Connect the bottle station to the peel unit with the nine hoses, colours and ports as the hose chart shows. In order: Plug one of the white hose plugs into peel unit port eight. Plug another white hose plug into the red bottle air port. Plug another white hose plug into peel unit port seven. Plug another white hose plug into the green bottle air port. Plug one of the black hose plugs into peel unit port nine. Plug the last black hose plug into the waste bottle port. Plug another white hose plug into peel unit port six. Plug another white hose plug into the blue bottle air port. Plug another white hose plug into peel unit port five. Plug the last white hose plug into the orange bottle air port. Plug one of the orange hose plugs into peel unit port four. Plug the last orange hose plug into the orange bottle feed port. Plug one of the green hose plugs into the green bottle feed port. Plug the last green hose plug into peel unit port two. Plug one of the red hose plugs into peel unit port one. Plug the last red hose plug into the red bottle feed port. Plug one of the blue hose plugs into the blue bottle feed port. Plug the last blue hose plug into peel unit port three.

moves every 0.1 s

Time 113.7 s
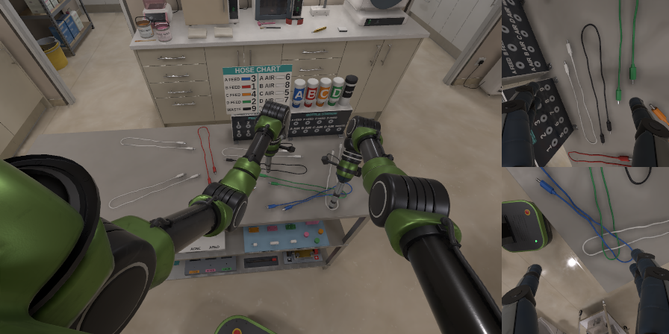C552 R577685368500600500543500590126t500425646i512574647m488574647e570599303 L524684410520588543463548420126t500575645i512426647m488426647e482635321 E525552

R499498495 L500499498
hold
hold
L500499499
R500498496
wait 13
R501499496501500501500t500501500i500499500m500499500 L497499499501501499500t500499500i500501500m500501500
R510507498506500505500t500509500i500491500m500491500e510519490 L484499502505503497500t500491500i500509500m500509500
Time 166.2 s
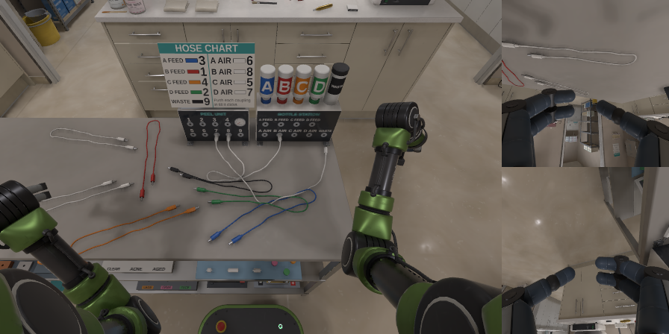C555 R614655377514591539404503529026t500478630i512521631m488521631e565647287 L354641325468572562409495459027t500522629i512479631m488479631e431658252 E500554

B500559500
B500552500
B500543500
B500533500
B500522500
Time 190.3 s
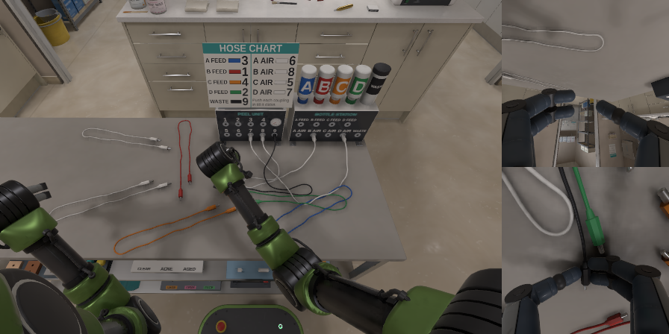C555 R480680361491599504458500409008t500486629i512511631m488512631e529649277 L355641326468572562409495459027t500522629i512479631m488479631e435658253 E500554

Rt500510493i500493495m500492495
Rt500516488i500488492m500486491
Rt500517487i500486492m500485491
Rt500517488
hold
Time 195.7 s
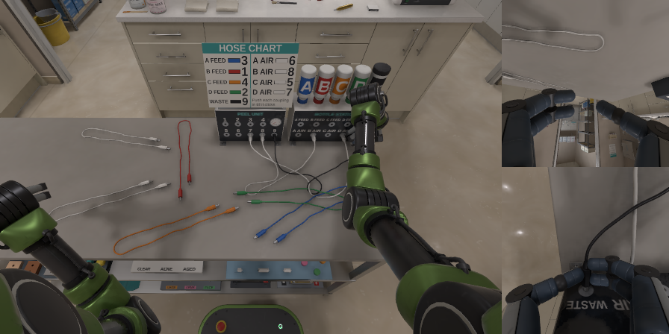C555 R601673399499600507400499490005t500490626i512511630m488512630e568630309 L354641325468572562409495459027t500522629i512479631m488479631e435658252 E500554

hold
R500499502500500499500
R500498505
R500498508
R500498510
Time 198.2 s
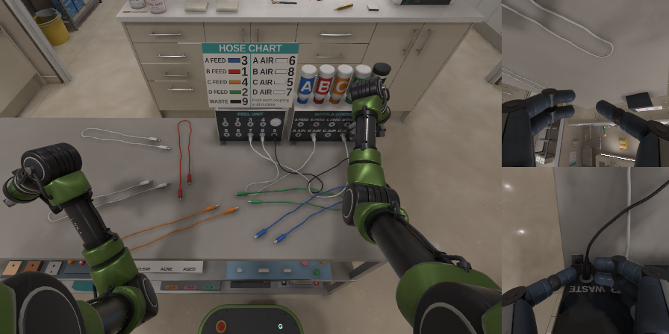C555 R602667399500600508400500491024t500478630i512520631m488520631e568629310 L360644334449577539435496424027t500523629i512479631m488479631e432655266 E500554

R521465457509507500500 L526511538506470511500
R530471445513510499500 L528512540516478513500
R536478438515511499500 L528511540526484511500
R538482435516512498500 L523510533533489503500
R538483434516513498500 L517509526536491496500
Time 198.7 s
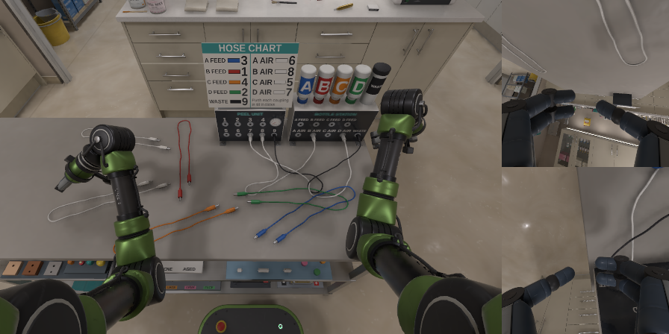C555 R614654378503596527400502505026t500477630i512521631m488521630e571643292 L370649351427559535465512407027t500523629i512479631m488479631e436653274 E500554

R537484435516513497500 L511506518536492489500
R537484436516513496500 L508504514536491486500
R537484436516512495500 L507503511535489484500
R537484436516512495500 L507503510533487482500
R536485439515512495500 L506502509531486480500
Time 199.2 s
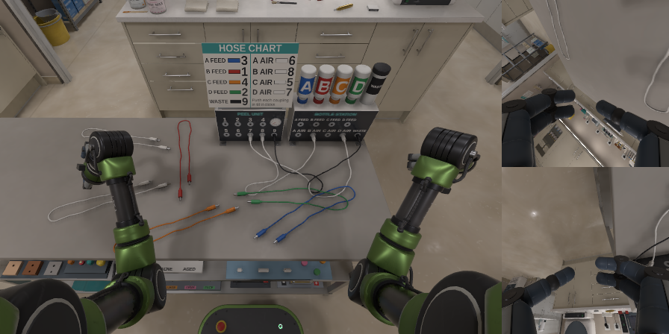C555 R629648353514588546403504522026t500477630i512521631m488521630e571654270 L375651359430549552483560421027t500523629i512479631m488479631e437655270 E500554

R533486443514511495500 L505502509529485478500
R529487450512510494500 L505502508526483477500
R525489457510508494500 L505502508524482475500
R519491466508507495500 L505501508522481474500
R515493473506505497500 L505501509521481473500
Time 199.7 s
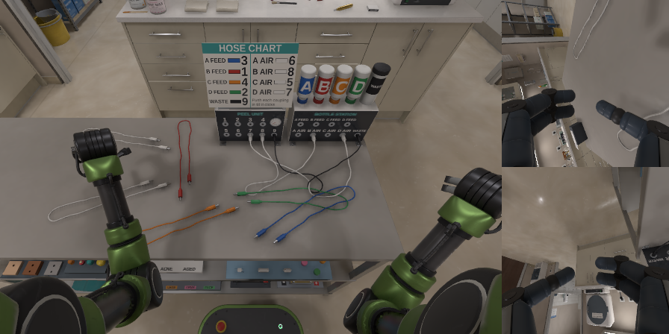C555 R643642330529575560408506538026t500477630i512521631m488521630e567658255 L377652364433551555530585457027t500523629i512479631m488479631e434654272 E500554

R509496483504503498500 L505501509518480472500
L505500509516480471500
L505501509513479470500
L505500510510479469500
L505501511507479468500
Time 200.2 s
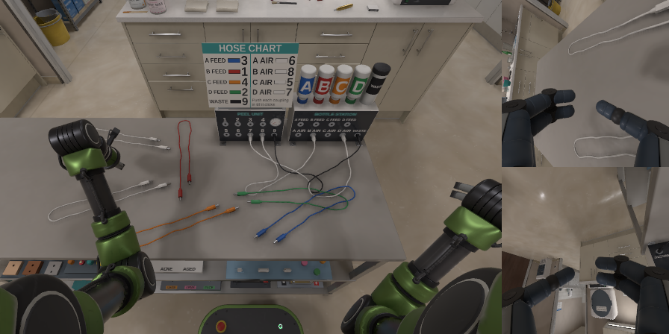C555 R646641326532572562409506541026t500477630i512521631m488521630e566658253 L380653368441564549569572490027t500523629i512479631m488479631e429651277 E500554

L505500512504479467500
L506501514500479467500
L506501515496479467500
L508502517491480467500
L509503519487482468500
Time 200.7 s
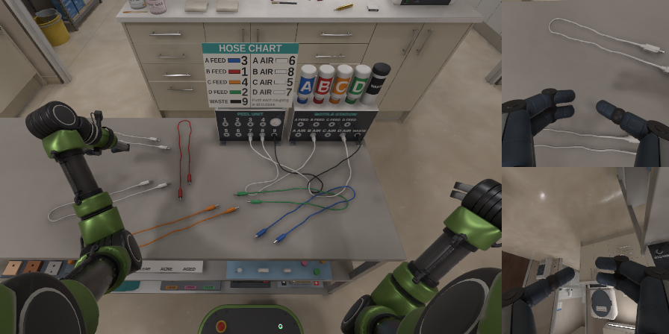C555 R646641326532572561409506541026t500477630i512521631m488521630e566658253 L383654374468589531594526521027t500523629i512479631m488479631e420644288 E500554

L510504523482484470500
L511504525478486473500
L511504524475491479500
L511504522475495484500
L511505520477497488500
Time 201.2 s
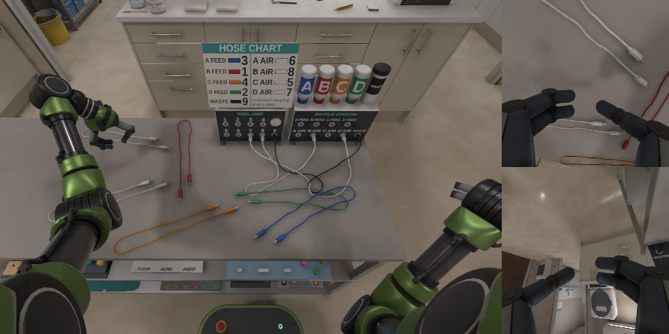C555 R646641326532572561409506541026t500477630i512521631m488521630e566658253 L389657384502600496594500535027t500523629i512479631m488479631e411625307 E500554

L512505520482492491500
L513506520489485495500
L515508521496475499500
L515510523502467502500
L517511524505463504500
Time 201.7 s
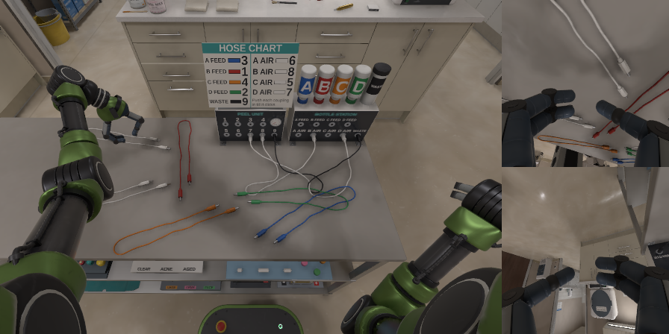C555 R646641326532572561409506541026t500477630i512521631m488521630e566658252 L395660393513597481581500559027t500523629i512479631m488479631e410613315 E500554

L517511525505462505500
L517512524505463505500
L515514523504465506500
L514515520503468505500
L511516517502473505500
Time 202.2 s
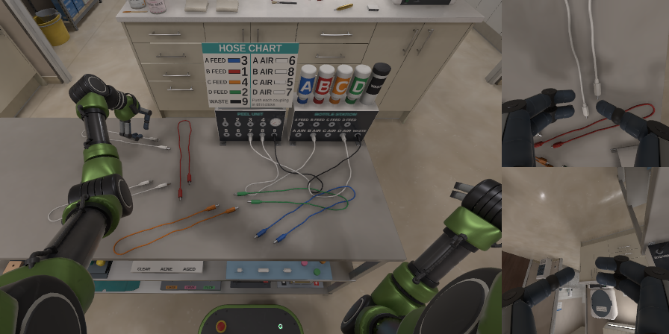C555 R646641326532572561409506541026t500477630i512521631m488521630e566658253 L401666405513599494538501592027t500523629i512479631m488479631e418623311 E500554

L508519512502481504500
L505518507501488503500
L503513502
hold
hold
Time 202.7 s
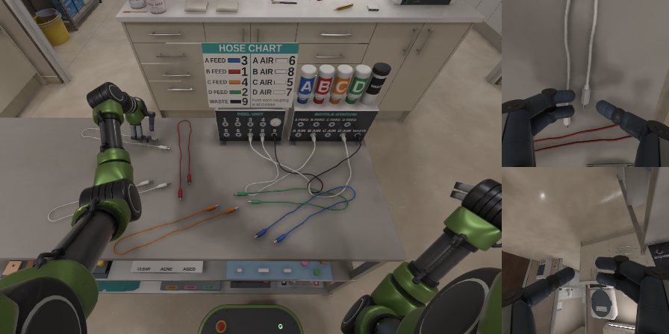C555 R646641326532572561409506541026t500477630i512521631m488521630e566658253 L404673408510599497520501598027t500523629i512479631m488479631e422626311 E500554

hold
L500504499501501500500t500498500i500503500m500503500
L500509499t500498499i500502499m500502499
L499514499501501500500t500492496i500506497m500506497
L500515499t500498499i500502499m500502499
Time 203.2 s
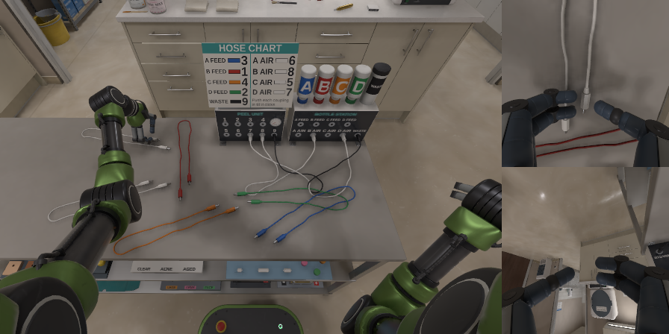C555 R646641326532572561409506541026t500477630i512521631m488521630e566658253 L404676408510599498521500598018t500518627i512482629m488482629e422626310 E500554

L500515499t500494497i500505498m500505498
L500511499t500502503i500499502m500498502
L500507499m500498502
L500502499
hold
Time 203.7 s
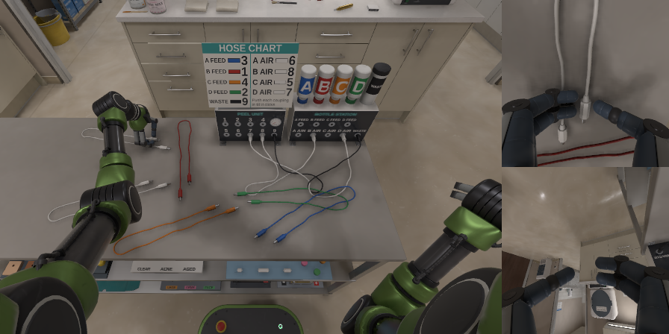C555 R646641326532572561409506541026t500477630i512521631m488521630e566658253 L404680408510600498521500598019t500519629i512482631m488482631e422626310 E500554

Lt500501500i500499500
Lt500501500
Lt500499500i500501500m500501500
L500500499t500495500i500505500m500505500
hold
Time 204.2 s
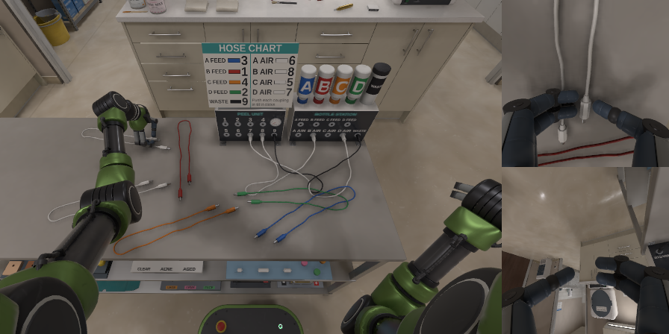C555 R646641326532572561409506541026t500477630i512521631m488521630e566658253 L404680408510600498521500598015t500517629i512484631m488484631e422626310 E500554

L500501499t500495500i500505500m500505500
L500502499t500495500i500505500m500505500
L500503499t500495500i500505500m500505500
Lt500501500i500505500m500500499
L500504498t500495497i500504498m500505497
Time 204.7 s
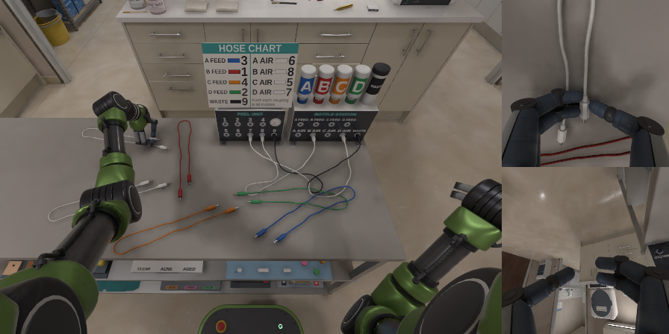C555 R646641326532572561409506541026t500477630i512521631m488521630e565658253 L403680409510600499521499598008t500513629i512489631m488487631e422626310 E500554

Lt500487492i500510494m500511494
Lt500481486i500514491m500516491
Lt500481486i500515491m500516491
hold
hold
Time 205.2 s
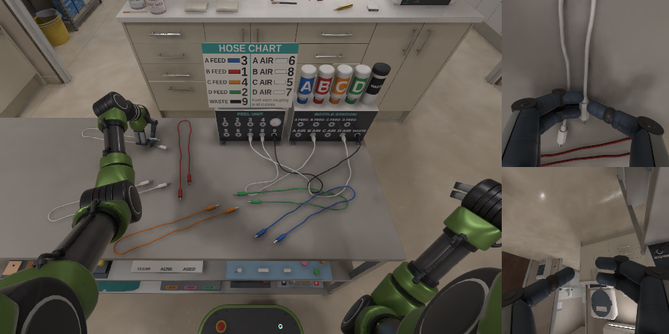C555 R646641326532572561409506541026t500477630i512521631m488521630e565658253 L403681409510600498521499598004t500510627i512490630m488488630e422626310 E500554

L501487495t500483488
L503471489
L507460472
L511460454
L515468437
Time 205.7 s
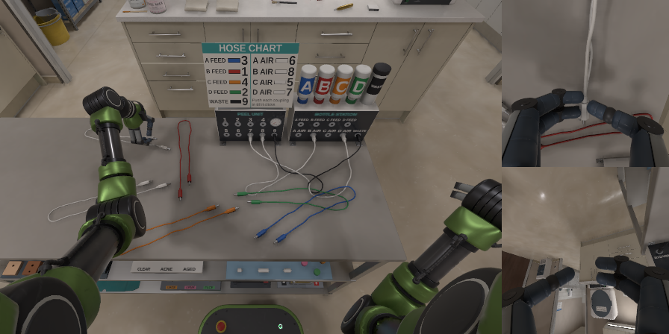C555 R646641326532572561409506541026t500477630i512521631m488521630e566658252 L406668398510600499521499598004t500510627i512490630m488488630e424633304 E500554

L516474429
L518479426499502500500
L519481429499504500500
L520482443498511500500
L521483460498519500500
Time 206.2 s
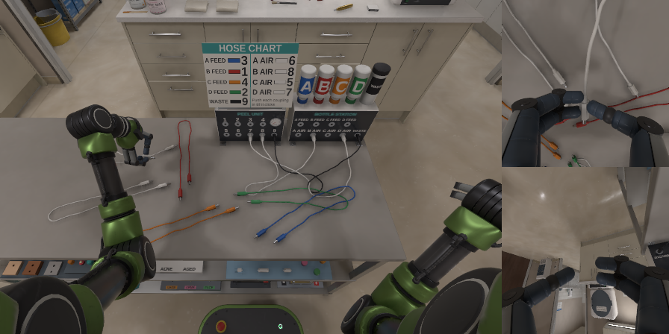C555 R646641326532572561409506541026t500477630i512521631m488521630e566658253 L413660371509600499526499597004t500510627i512490630m488488630e429648285 E500554

L522484478498527500500
L523486490498533500500
L523486498497537500500
L523486503498539500500
L524486506504539500500
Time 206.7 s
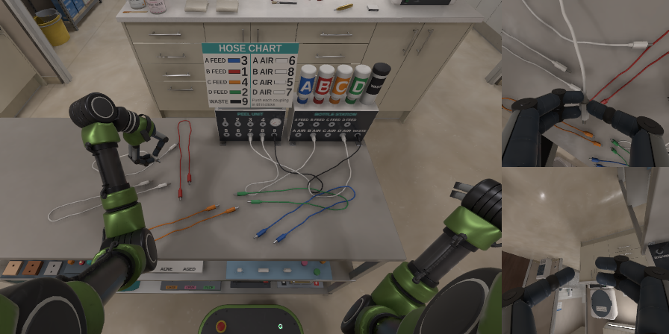C555 R646641326532572561409506541026t500477630i512521631m488521630e566658253 L423654366506600493568502573004t500510627i512490630m488488630e430646289 E500554

L525488507510537500500
L526489507516535500500
L528490507520534500500
L529492507523533501500
L529494507525532503500
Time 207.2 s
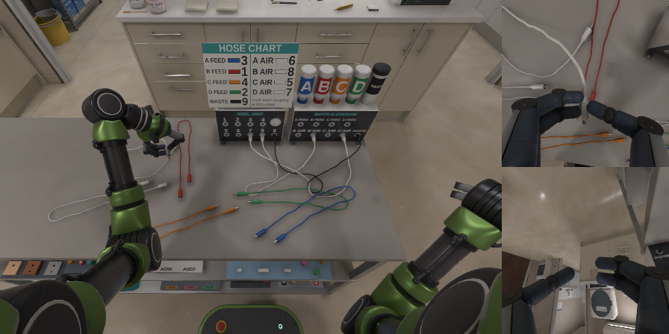C555 R646641326532572561409506541026t500477630i512521631m488521630e566658253 L436649371505598517597491521004t500510627i512490630m488488630e433646290 E500554

L529497507525531506500
L527498506525530509500
L526500506525528513500
L524500505525527516500
L522501505524526520500
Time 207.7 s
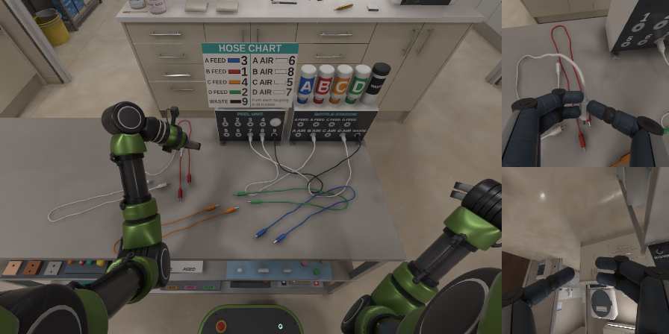C555 R646641326532572561409506541026t500477630i512521631m488521630e565658253 L448649375503586551597510477004t500510627i512490630m488488630e438650283 E500554

L520500504522525522500
L518500504521525524500
L517500503520524526500
L515501503519524527500
L514501503517524528500
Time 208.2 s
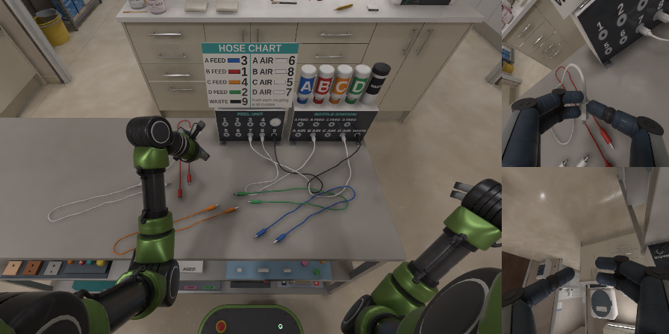C555 R646641326532572561409506541026t500477630i512521631m488521630e565658253 L455649377498568573575550456004t500510627i512489630m488488630e444653275 E500554

L513501502515524529500
L512500502513524530500
L511500502511524531500
L511500503509524531500
L511500503507525531500
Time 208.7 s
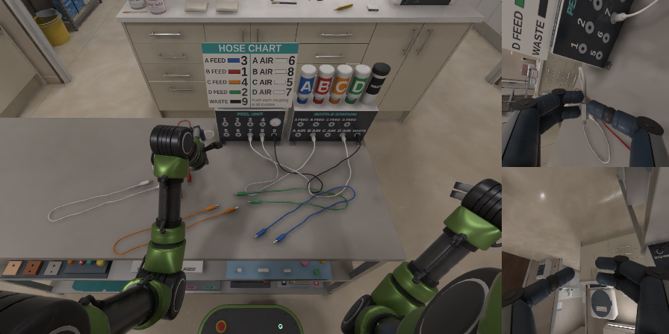C555 R646641326532572561409506541026t500477630i512521631m488521630e565658253 L461649379501551586520584450004t500510627i512489630m488488630e448655270 E500554

L511501503504525532500
L511502503501525532500
L512502504499525532500
L513501504497525531500
L513501505495525531500
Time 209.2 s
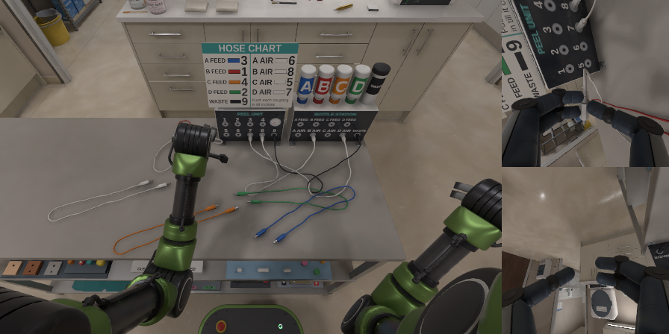C555 R646641326532572561409506541026t500477630i512521631m488521630e565658253 L466650381509554584460579454004t500510627i512489630m488488630e451654272 E500554

L514502505492526530500
L515503506489526529500
L516505506487527527500
L518506507485527525500
L520508508483528523500
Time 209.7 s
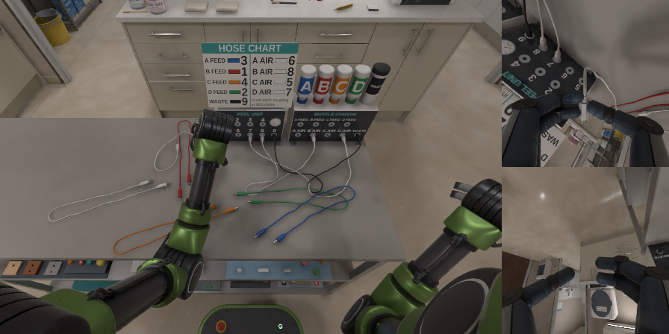C555 R646641326532572561409506541026t500477630i512521631m488521630e565658253 L474652384514572567416545469004t500510627i512489630m488488630e457650281 E500554

L521510509480529520500
L522514510477529517500
L523517511475528513500
L522520513474525509500
L520521515474521506500
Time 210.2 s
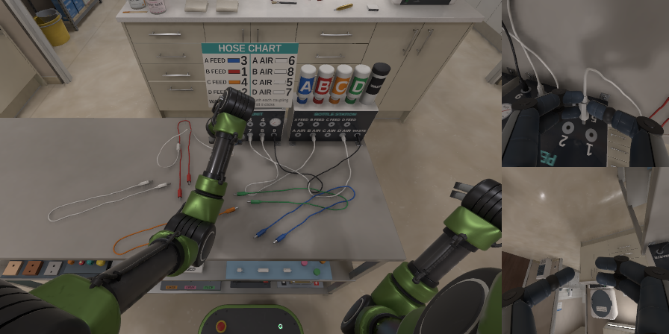C555 R646641326532572561409506541026t500477630i512521631m488521630e565658253 L483659388517593534402520495004t500510627i512489630m488488630e464640296 E500554

L516523516477516503500
L512525516483513502500
L506525515490508501500
L503523513496505500500
L500514508
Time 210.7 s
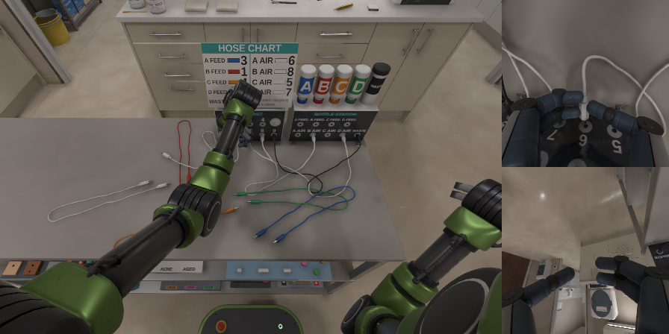C555 R646641326532572561409506541026t500477630i512521631m488521630e565658253 L488671395517598507402516509004t500510627i512489630m488488631e468628308 E500554

hold
hold
L499500499
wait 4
L498499500
hold
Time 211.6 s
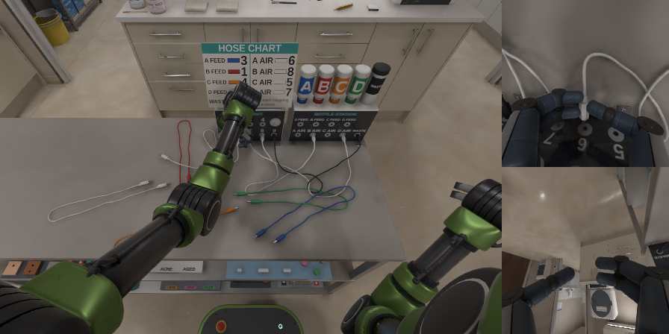C555 R646641326532572561409506541026t500477630i512521631m488521630e565658253 L488672395517598507402517509004t500510627i512489630m488488631e468628309 E500554

hold
L499499499
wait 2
L499499502502499500500
L499499505503498499500
L499500507
